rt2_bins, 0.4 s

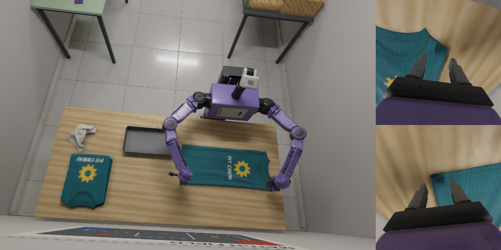R 602 -316 858, 0 0 -100, -100 -2 0, 56. L 605 303 858, 0 0 -100, 100 2 0, 56. Base. Camera 841 -426 2479, -38 7 -92, -5 99 10

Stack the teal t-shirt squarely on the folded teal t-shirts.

0 128 161 146 128 128 180 103 102 94 146 128 127 180 103 128 128 128
